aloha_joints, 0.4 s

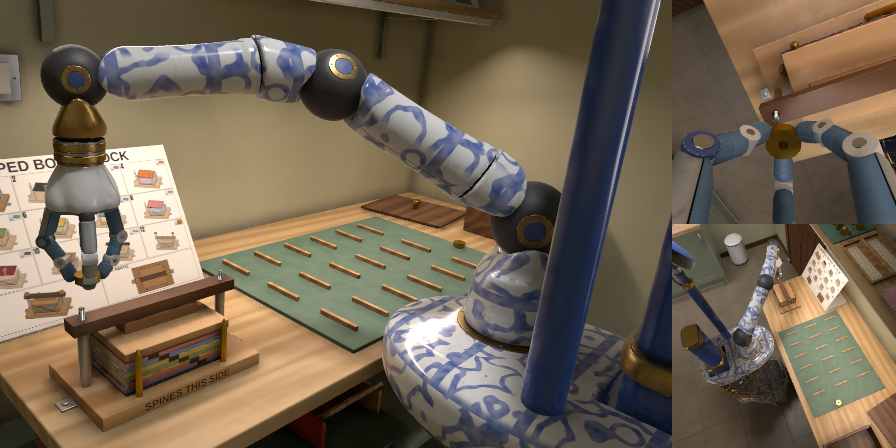R joints -32 57 47 52 -38 84 -154, 439 472 189, -1 0 -100, -75 -66 1, 25, tips 0 -21 146, 18 10 146, -18 10 146. Torso joints 523. Base. Camera -265 772 508, 64 -71 -31, -72 -69 8
[-0.560, 0.990, 0.826, 0.904, -0.660, 1.466, -2.681, 0.18, 0.000, -0.021, 0.146, 0.018, 0.010, 0.146, -0.018, 0.010, 0.146, 0.523, 0.000, 0.000, 0.000]

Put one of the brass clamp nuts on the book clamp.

[-0.593, 1.026, 0.814, 0.861, -0.677, 1.454, -2.693, 0.08, 0.000, -0.009, 0.140, 0.003, 0.000, 0.138, -0.003, 0.001, 0.138, 0.523, 0.000, 0.000, 0.000]
